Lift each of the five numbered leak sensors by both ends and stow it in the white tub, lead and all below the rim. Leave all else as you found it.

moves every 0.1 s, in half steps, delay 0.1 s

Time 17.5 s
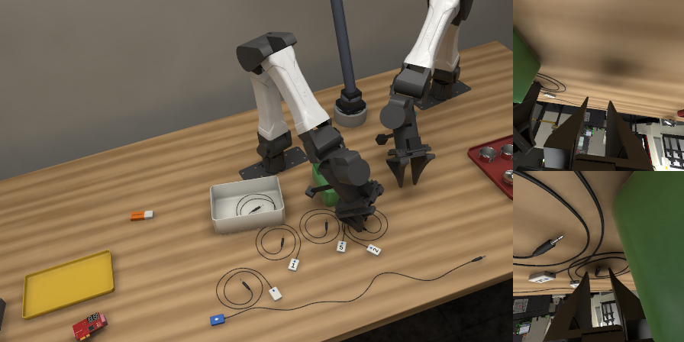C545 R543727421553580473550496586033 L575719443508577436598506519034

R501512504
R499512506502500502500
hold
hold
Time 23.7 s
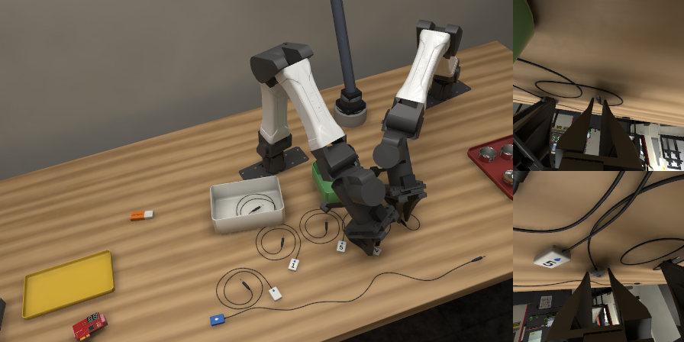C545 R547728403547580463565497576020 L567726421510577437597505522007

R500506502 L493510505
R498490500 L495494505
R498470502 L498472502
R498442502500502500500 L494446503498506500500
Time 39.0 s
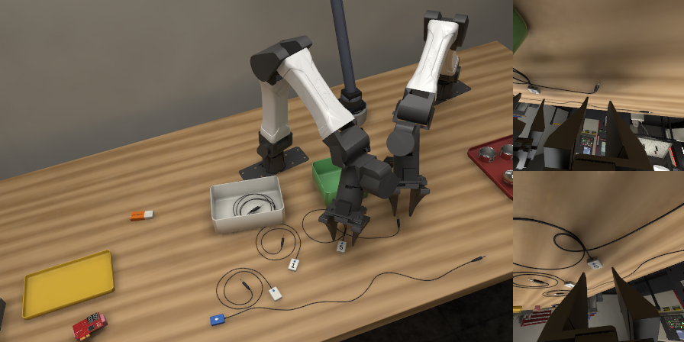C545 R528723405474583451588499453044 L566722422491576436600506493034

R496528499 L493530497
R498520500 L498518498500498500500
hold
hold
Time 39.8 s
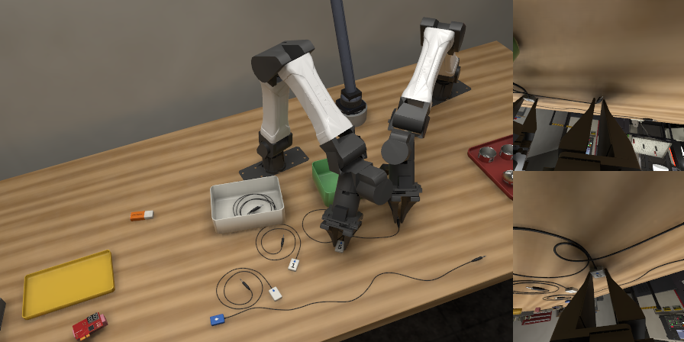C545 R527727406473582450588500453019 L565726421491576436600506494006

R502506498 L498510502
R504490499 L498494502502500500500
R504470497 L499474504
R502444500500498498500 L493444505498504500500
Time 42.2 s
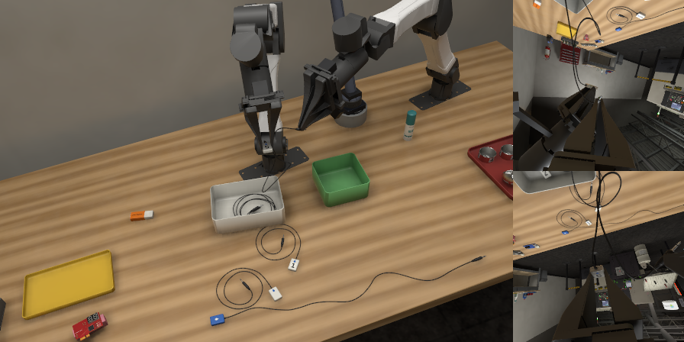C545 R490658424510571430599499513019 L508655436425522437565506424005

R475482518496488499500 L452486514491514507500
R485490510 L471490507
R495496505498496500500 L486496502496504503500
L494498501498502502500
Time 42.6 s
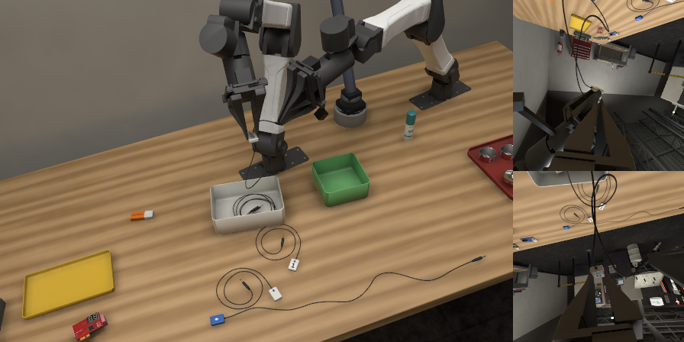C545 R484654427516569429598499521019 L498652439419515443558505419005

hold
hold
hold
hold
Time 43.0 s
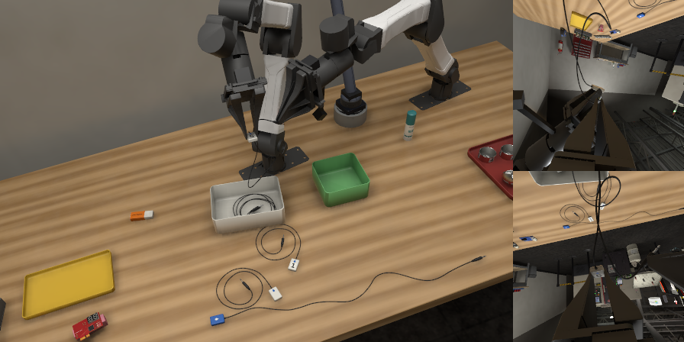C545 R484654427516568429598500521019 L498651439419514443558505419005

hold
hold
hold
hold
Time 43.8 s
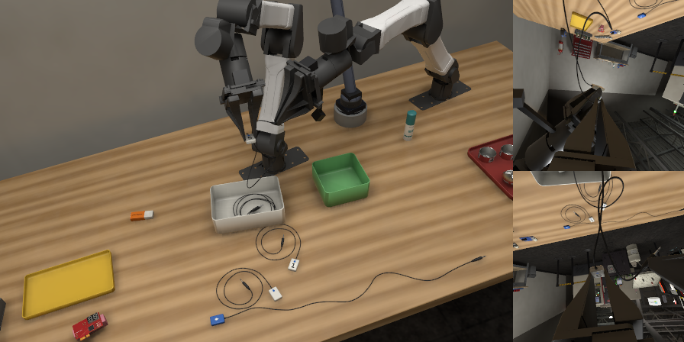C545 R481657427516569429598500522019 L496653438419514443558505419005

R466592489504494497500 L462590490509502491500
R477602496506494499500 L475594496510500488500
R486600502504494499500 L484590502510500486500
R489600508504494499500 L483590509510500488500
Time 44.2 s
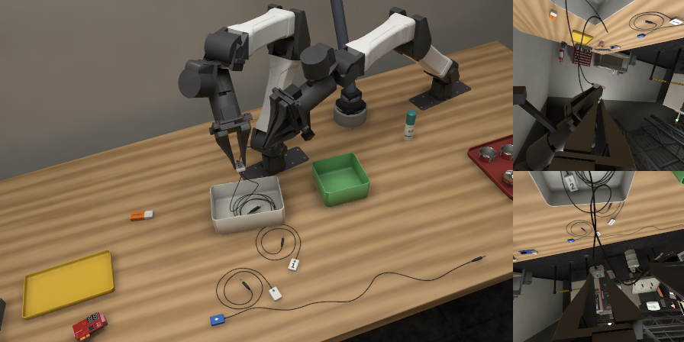C545 R475678425520571433597497526019 L488671437420523445557506418005

R486600512504494499500 L480592513508500489500
R482602515504494499500 L476598516508500489500
R480604515504494499500 L476602516510500488500
R482604513504494499500 L478602516510500488500
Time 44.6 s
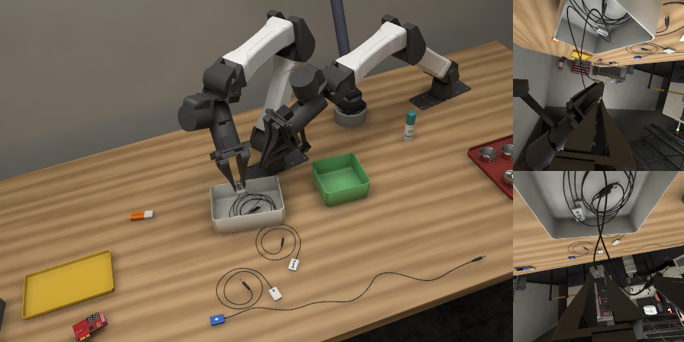C545 R472695428523573436596496529019 L485685439421531447558506418005

R486602512504494499500 L483598511508500489500
R493592509504494499500 L489588506509500491500
R499582504504496499500 L494576503507500493500
R502564502504496499500 L496558501505500493500
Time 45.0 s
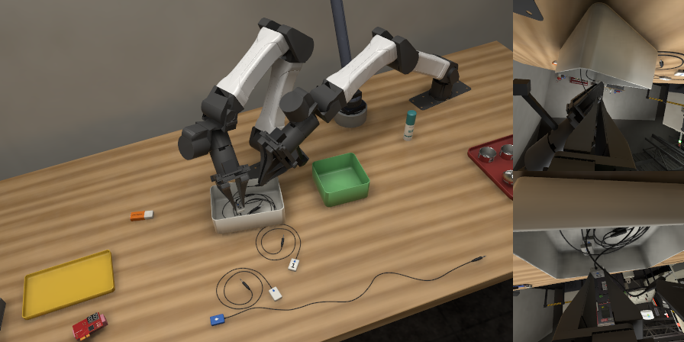C545 R470714429525575439594495533019 L482703441423540449558507419005

R500546502 L498542498
R500526502 L498526500
hold
hold
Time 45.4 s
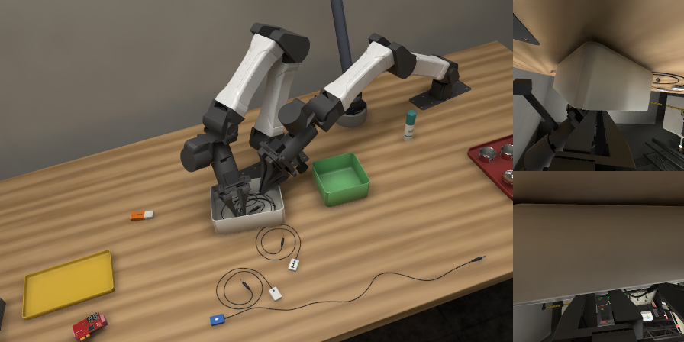C545 R469721429526575439594495534019 L482709441424542450558507419005

hold
L498508500
hold
hold
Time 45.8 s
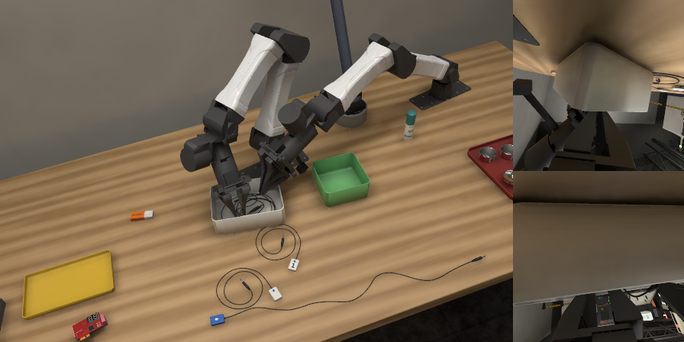C545 R469721429526575439594495534019 L482710441424542450558507419005

hold
hold
R503510506504498499515 L498506500502500498529
hold
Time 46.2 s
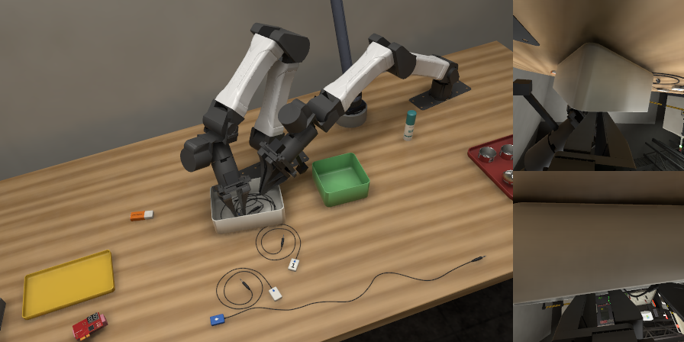C545 R469721429526575439594495534019 L482710441424542450558507419009

R503508506502500500500
hold
R505500505 L500500502500500500500
R505462505 L500462502498500502500
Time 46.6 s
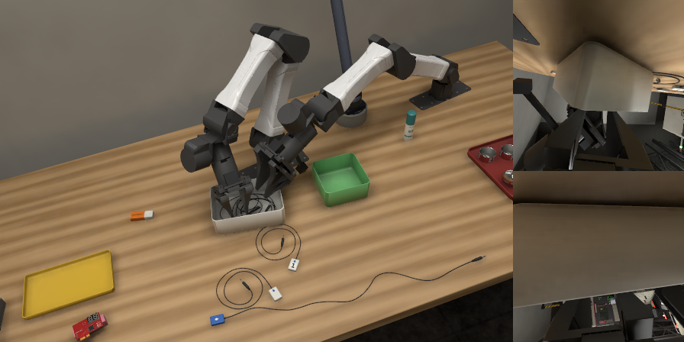C545 R469721429526575439594496534034 L482709441424542450558507419034

R507422505504498499500 L505424503498498502500
R505412495502502502500 L522408501500494500500
R513432490505506503500 L538412500502492500500
R522460486509510505500 L564434496504488497500
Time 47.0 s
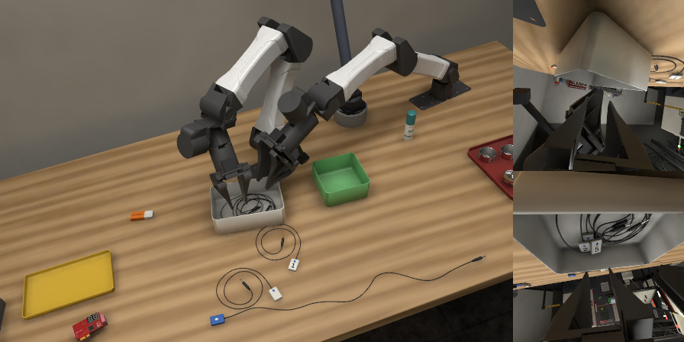C545 R470708429525576440594495534034 L485700441426544449560507420034

R527474481513512504500 L586456491505482493500
R528486475513514506500 L605482485509478491500
R530494471513516508500 L613502486512476488500
R533506468515518508500 L619518487514474488500
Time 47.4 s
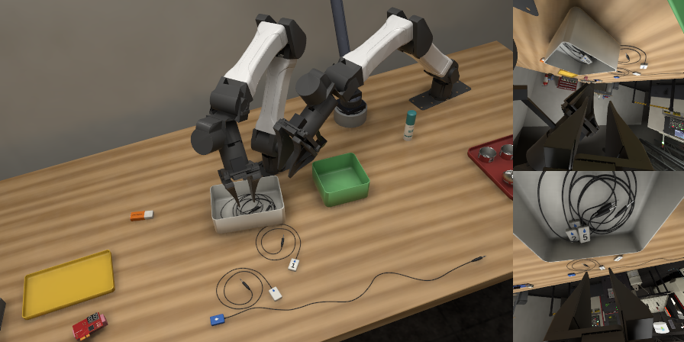C545 R476704425518582446597495525034 L502693439435549443569507428034

R535514468515520506500 L616522490514474488500
R535520468515520506500 L616526490514474488500
R535524468515520506500 L614526490515472490500
R533530468515520506500 L614526490515472492500
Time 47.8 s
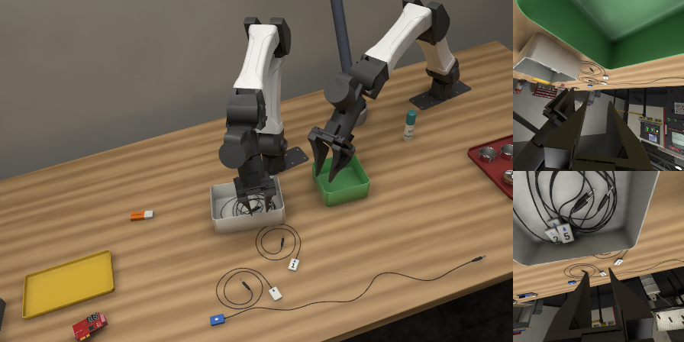C545 R483708420508588454599497512034 L524698436450560438581507442034

R532534473517520505500 L614528492515472492500
R531536477517520503500 L614536494513474492500
R529534479514518502500 L611544495513476492500
R525534482512516502500 L601548498513478494500
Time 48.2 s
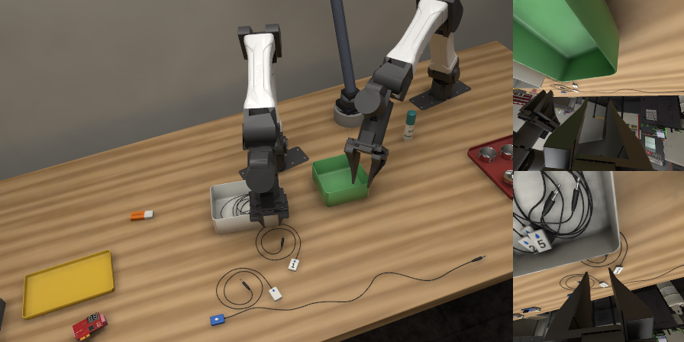C545 R489715415501593464600499498034 L547706434465569436590507458034

R522532484511514502500 L589548500512480496500
R517528491508512501500 L571544503508484497500
R514522496506510501500 L553536504504488497500
R508514497 L531520503502492500500
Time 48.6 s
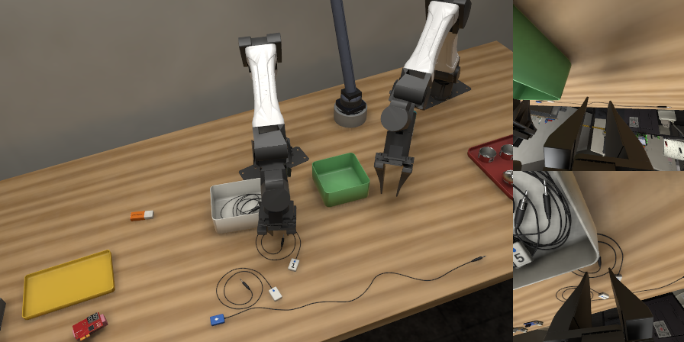C545 R493721414497596472599500489034 L563716435475575439595506469034

hold
hold
hold
R499518496500500500500
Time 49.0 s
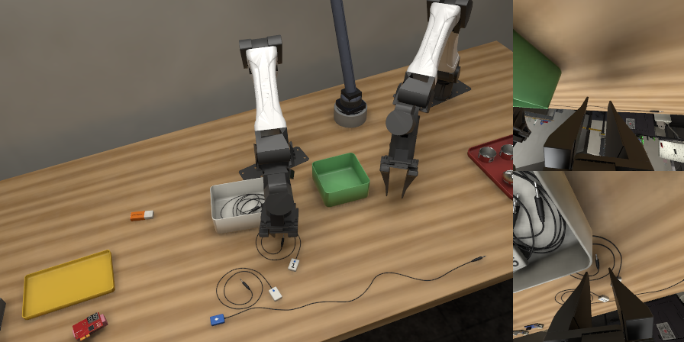C545 R494722414497596473599500488034 L565718435477576439596506471034

R499532494500500498500
R502536498
R500528500
R500516500
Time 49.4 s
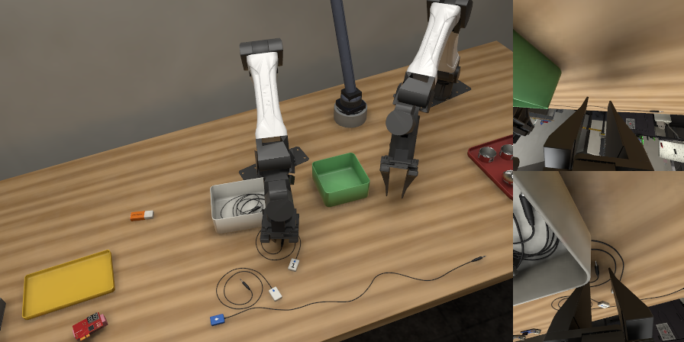C545 R494727413497596472599499488034 L565718435477576439596506471034

R500508500
hold
hold
R500508500500500500466
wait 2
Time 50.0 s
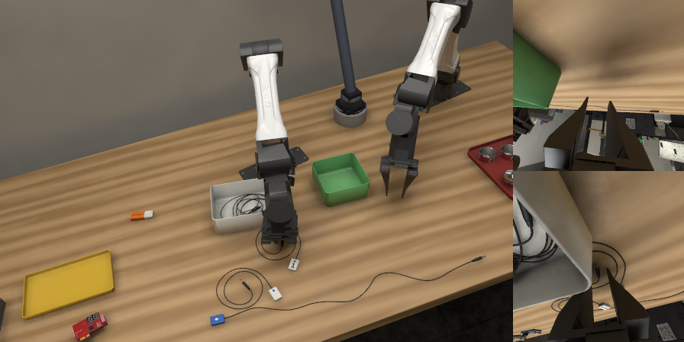C545 R494728413497596472599500488017 L565718435477576439596506471034

hold
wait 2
R502498502
R502478500
R514462500 L501492496496500503500
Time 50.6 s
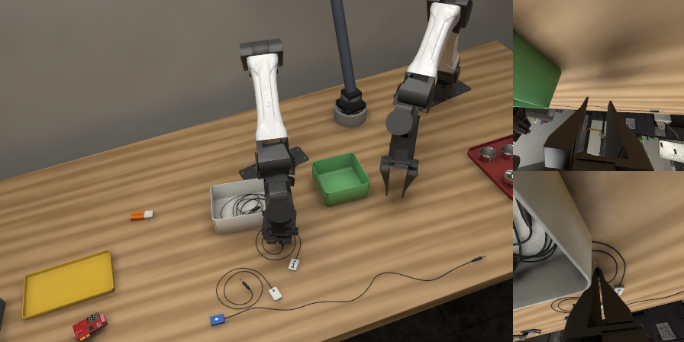C545 R494727413497596472599500488005 L565718435477576439596506471034

R542452497496502499500 L503492491494506503500
R569454499492504499500 L506494487494512503500
R591462502492504501500 L507494483493516505500
R602474502492506501500 L507494481493518505500
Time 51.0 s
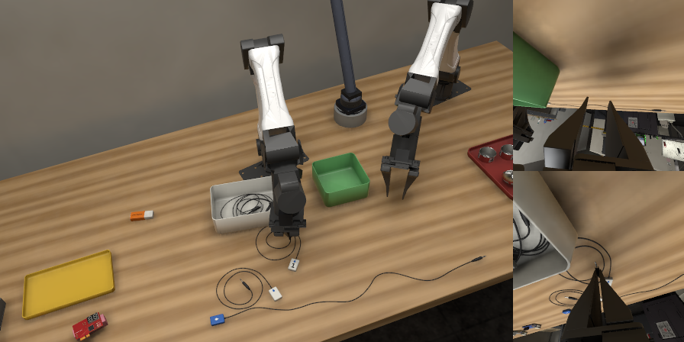C545 R501720413497596471599499487005 L566718434474575439594507468034

R610484503492506501500 L509494480491520506500
R612494507492506503500 L509496480491522506500
R615502508492506503500 L511500482493524507500
R611510509492506503500 L509498482493522507500
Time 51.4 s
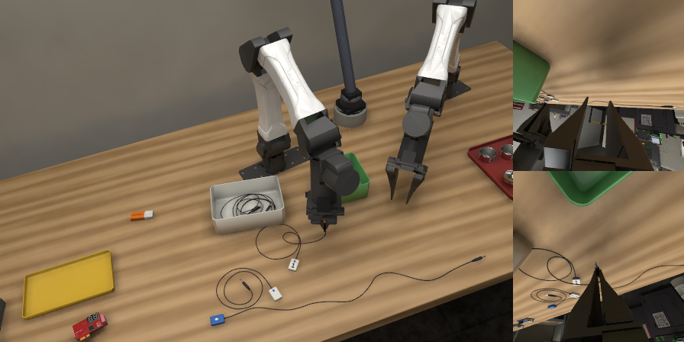C545 R522717414495594466599499483005 L567717430463570439589508455034

R610518507492506503500 L509502480493520507500
R598530507492504503500 L508506485497518505500
R582540507494504503500 L506508489498516502500
R556544505496502501500 L505504491498512502500
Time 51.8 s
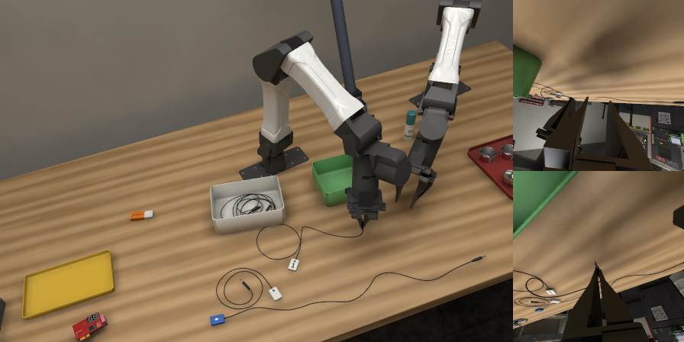C545 R545721415492592460598500479005 L569717427451566443581510442034

R529538502
R512528500498500500500
hold
L499500496498500500500
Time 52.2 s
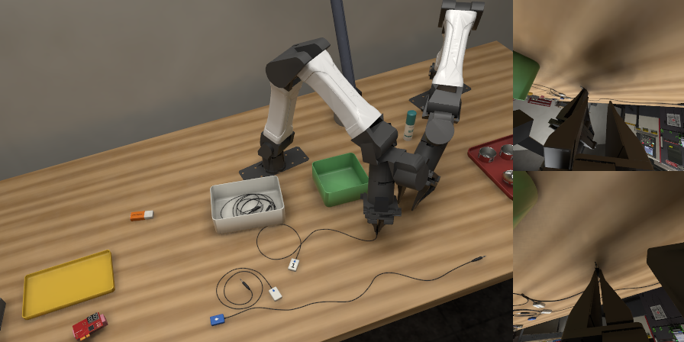C545 R551727415492591459598499479005 L569717426448565445578510439034

hold
hold
R500506502500500500539
L502502498
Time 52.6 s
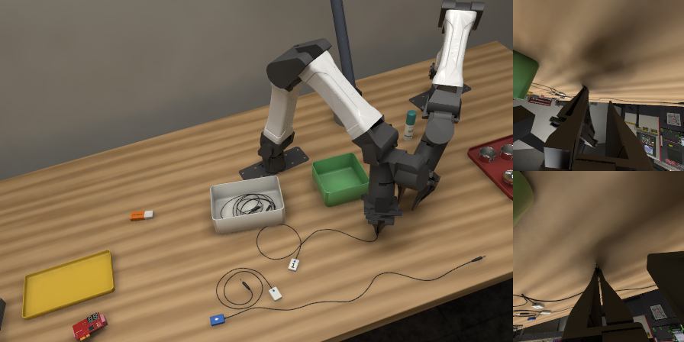C545 R551727415492591459598499479005 L569717426448564444578510439034

hold
R496506503
hold
hold
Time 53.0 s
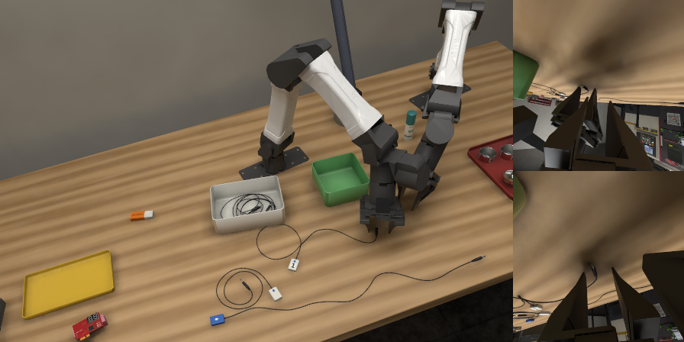C545 R551727415493591459598498478044 L569717426448565444578510439034

R495494507
R493472505
R481454497499502504500 L497502494500498500500
R467448483494504501500 L489500492502494498500
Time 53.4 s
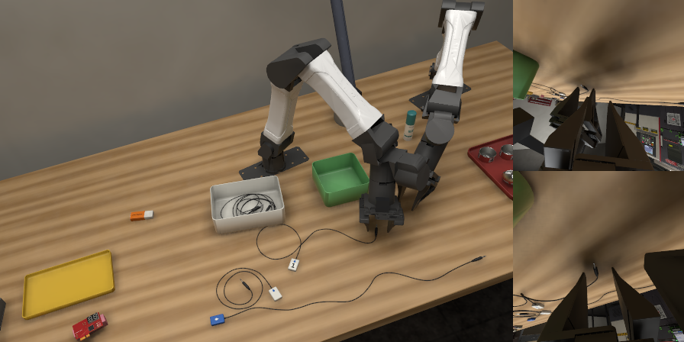C545 R551726416492591460598499478044 L569717426448564444578510439034

R443456471492506501500 L479498485503488495500
R417466459490508502500 L469498483503484495500
R400478455488510502500 L461500482505480495500
R394488454488512502500 L458504480507478493500
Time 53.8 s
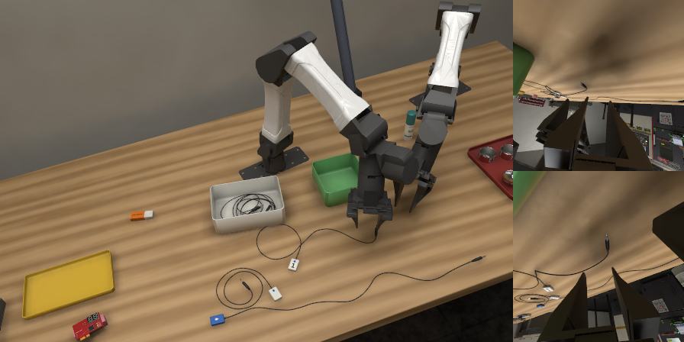C545 R541718410489589456597499475044 L566716423453566441583509444034

R392496454488512504500 L458506478509476493500
R392502456488510504500 L460510480509476494500
R395508462488510504500 L463514482509478494500
R402512467488510502500 L467518485509480494500
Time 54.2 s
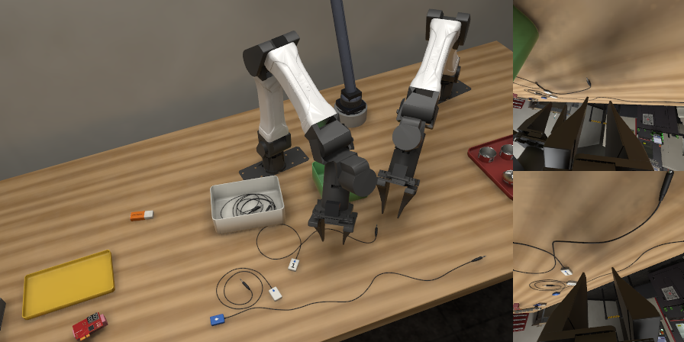C545 R520717401484585450595499467044 L558717419465571438591508459034

R415520475490508502500 L474520488507480495500
R430526483494508503500 L481520493505484495500
R452524491496506503500 L485516496504488497500
R477514496
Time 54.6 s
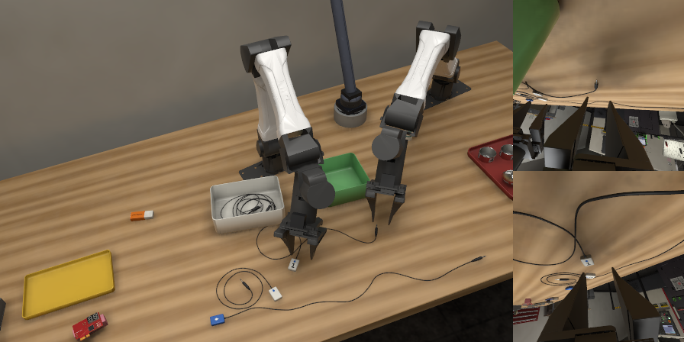C545 R502720396479582446592499461044 L552719417476574438595507471034

L498506498502498500500
R498502500
hold
R498512502 L494514503
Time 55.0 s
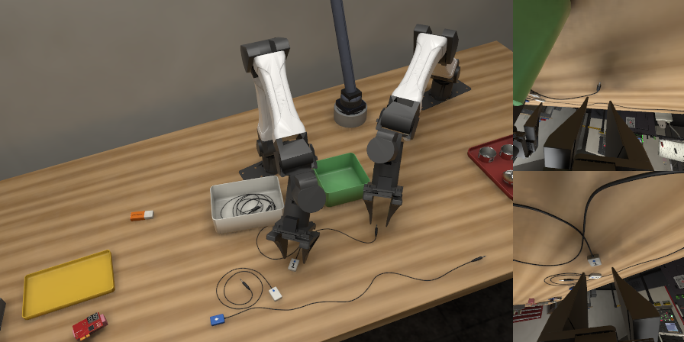C545 R499722395478581445592499460044 L552720416477575438596507473034

R494528503 L492530503502500498500
R494536503 L492540501
R496534503 L494540503
R500524502 L498530502
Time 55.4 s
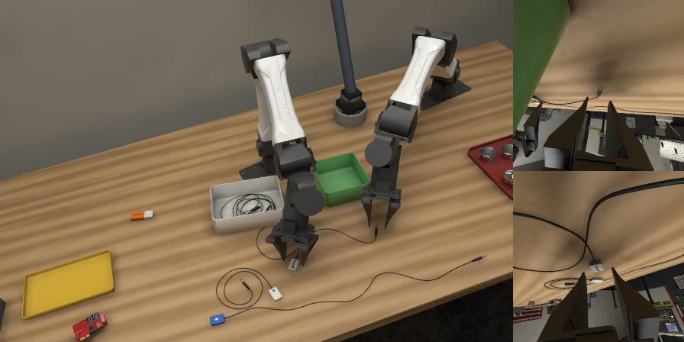C545 R499726396477581446592499460044 L550724416478575438596506473034

hold
L498512502
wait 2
R500510502502498500460 L500514502500500498466
R500510502502498500460
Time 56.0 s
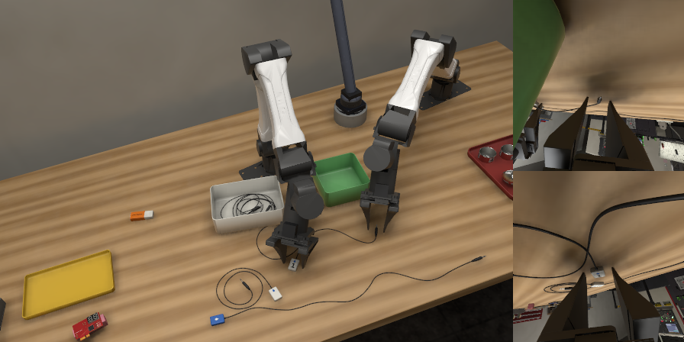C545 R499727396477581446592499460044 L550726416478575438596506473034

R502510500500500500464
hold
L503514504
R498510502502500498500
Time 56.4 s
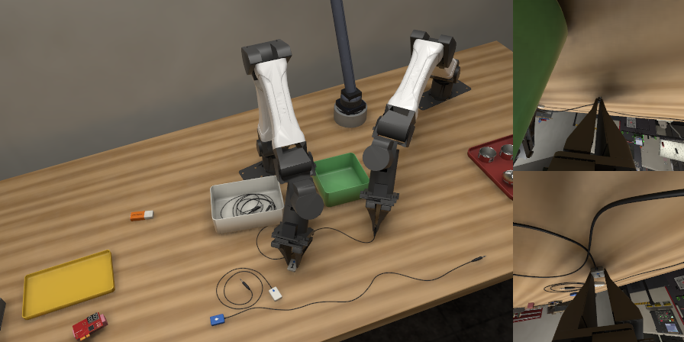C545 R498727395477580445592499460019 L550726416477574437596506473005

R500500502 L505502503
R503480504 L505484503
R501456504502498500500 L499458506502502500500
R498430500498496498500 L495428505496506503500
R498416500496492501500 L487402506489512506500
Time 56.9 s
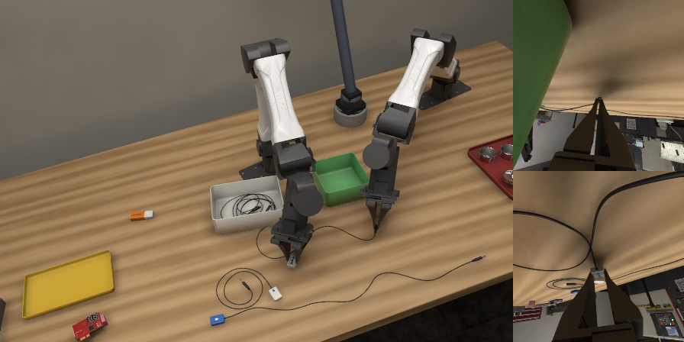C545 R498721396478581446592500462019 L550721417477576439596506471005

R495412507494490501500 L483386505481516509500
R492412513494488501500 L475382506478518512500
R489410520496486503500 L465386510478520512500
R487408520494484503500 L457394513478522514500
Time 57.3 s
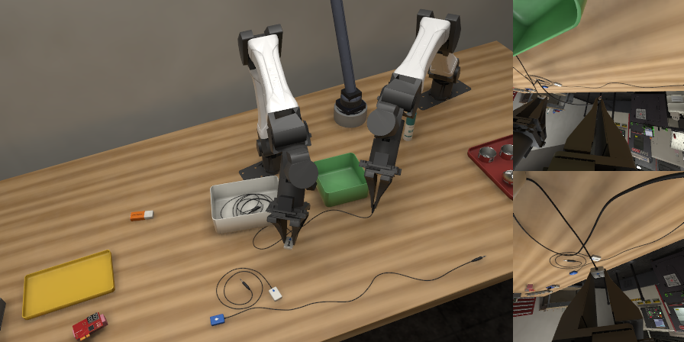C545 R497706398481580443595500468019 L547702418467567433592508462005

R485406521492482503500 L452398516478524516500
R483404523490480504500 L444396519476526518500
R482404527490478504500 L438396520475528518500
R481408531490476504500 L432396519473528520500
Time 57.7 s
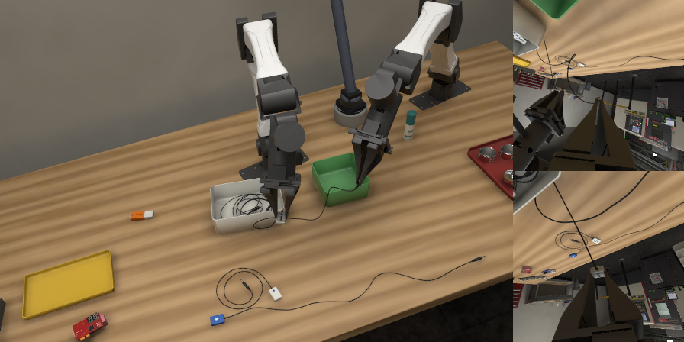C545 R494689403486577438598502480019 L537684421450553432584510446005

R478412538492476503500 L428398517473526524500
R476420540492476503500 L424404520476526526500
R475424544490476502500 L419412523476528526500
R475430546490476502500 L415418526476528526500
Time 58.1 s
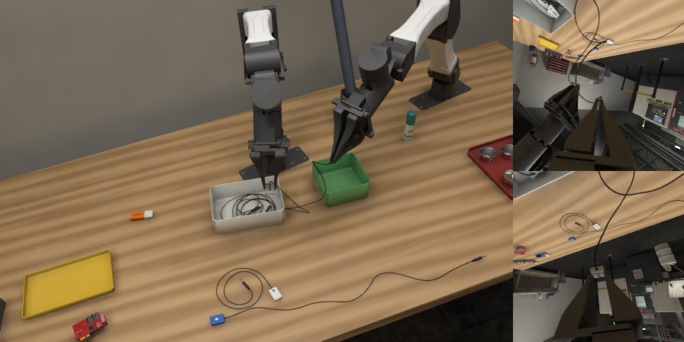C545 R490673410495573432600503496019 L523668425431534436571513431005

R475436548490476504500 L413434526480526525500
R473446549490476504500 L413454526484524525500
R474456551490476502500 L415470526486524525500
R475464548492476501500 L421480525489522522500
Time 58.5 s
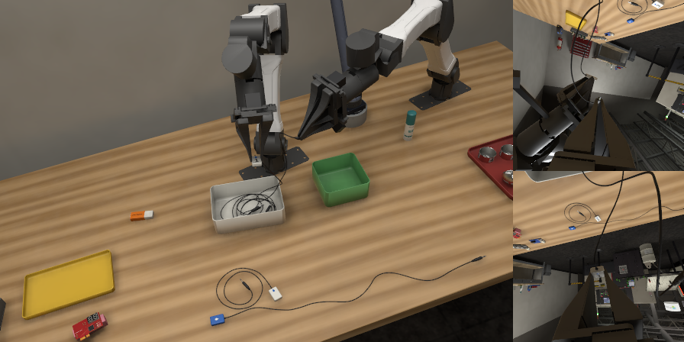C545 R484661419504569427599506511019 L507655430417512445556514418005

R477470546492478501500 L427484524491520520500
R480476540492482501500 L439486522493516517500
R485480533492486501500 L449486520492514515500
R493486521496488501500 L466490514496510511500
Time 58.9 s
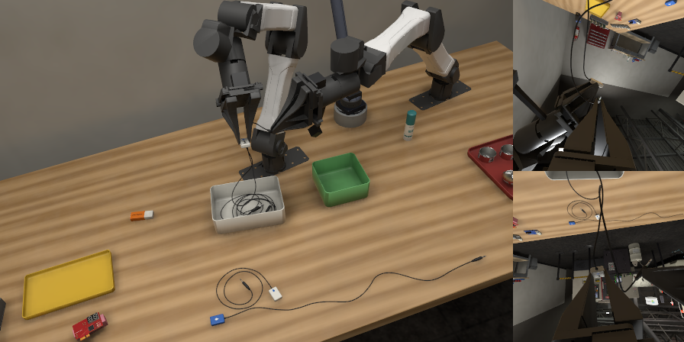C545 R479656427513565425597507523019 L494652434410498456544515411005

R498492511 L481494507497506507500
hold
hold
hold
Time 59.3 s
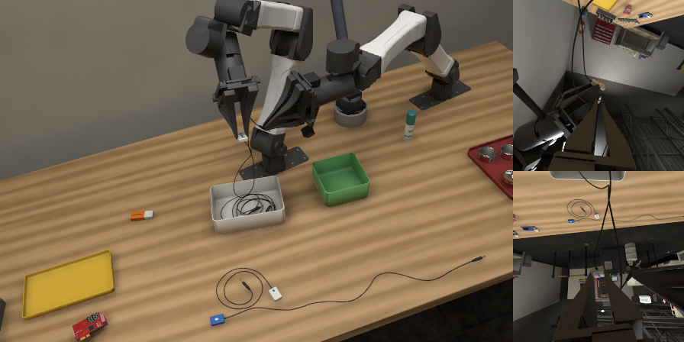C545 R479655429516564425596508527019 L491651435409494458541515410005

hold
hold
hold
hold
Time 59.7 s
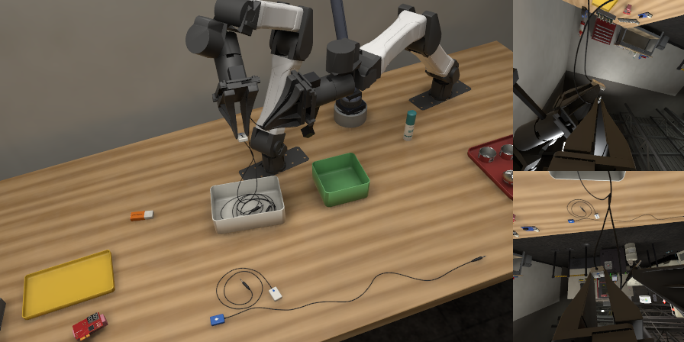C545 R479655429516564425596508527019 L491651435409494458541515410005

hold
hold
hold
hold
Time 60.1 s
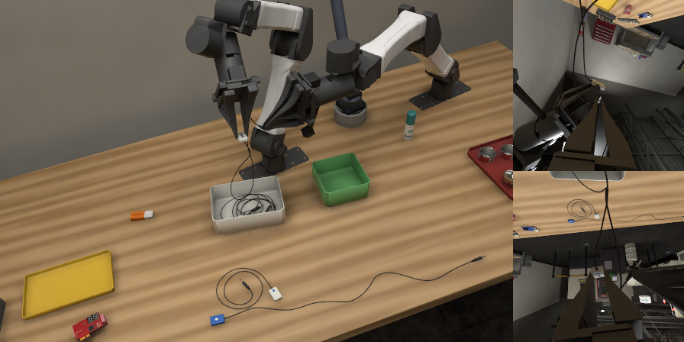C545 R479655429516564425596508527019 L491651435409494458541515410005

hold
hold
hold
hold
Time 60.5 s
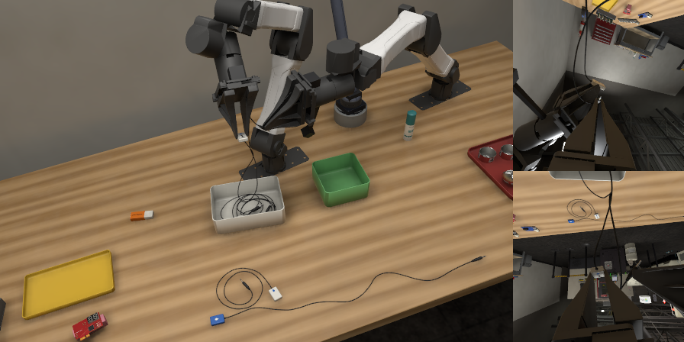C545 R479655429516564425596508527019 L491651435409494458541515410005

hold
hold
hold
hold
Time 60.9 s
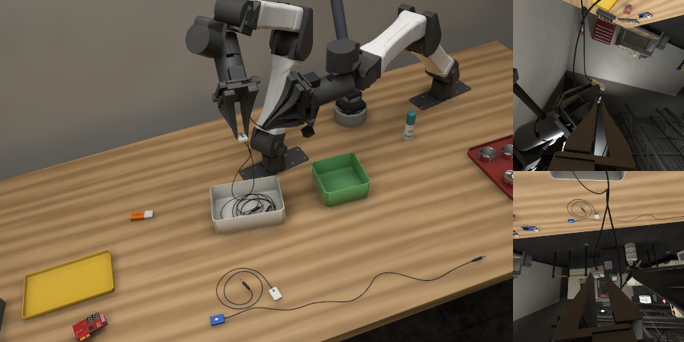C545 R479655429516564425596508527019 L491651435409494458541515410005

hold
hold
hold
hold
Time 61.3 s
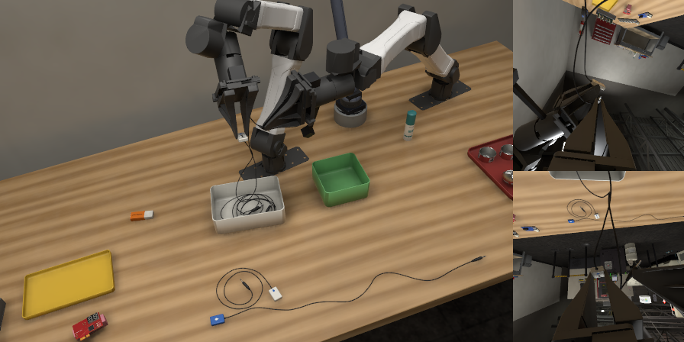C545 R479655429516564425596508527019 L491651435409494458541515410005

hold
hold
hold
hold
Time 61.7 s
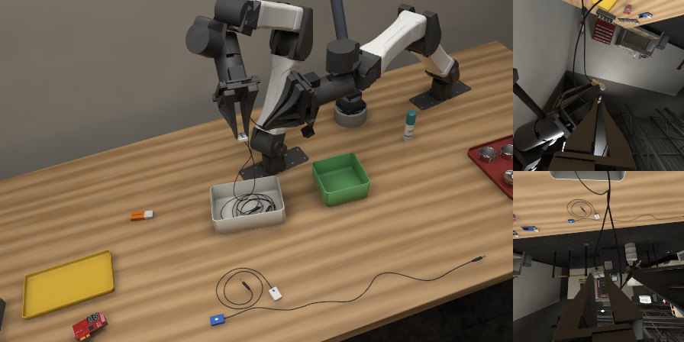C545 R479655429516564425596508527019 L491651435409494458541515410005

hold
hold
hold
hold
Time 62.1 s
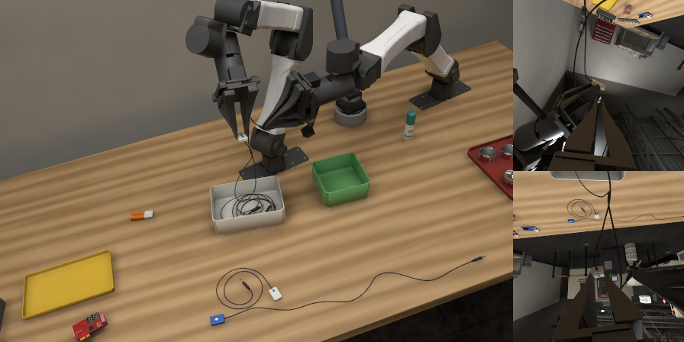C545 R479655429516564425596508527019 L491651435409494458541515410005

hold
hold
R493522493502498498500 L487524494501500496500
R488548488504496497500 L482546487503500491500
